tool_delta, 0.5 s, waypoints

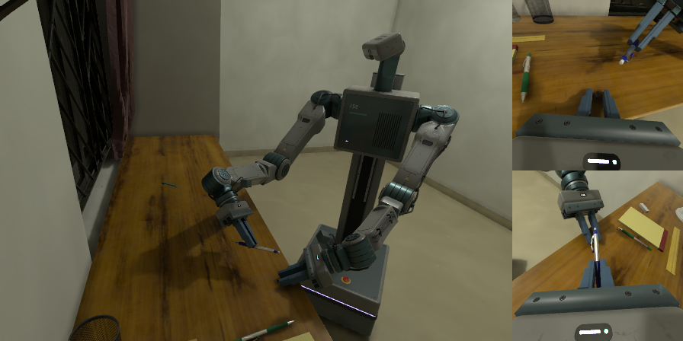R 19 514 663, 55 60 -58, -49 -33 -81, 9. L 110 572 595, -87 50 1, 1 0 100, 19. Camera 1338, 3 40 91, 100 -6 0

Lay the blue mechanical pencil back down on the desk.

R500500500500500500491 L541509467488488529500
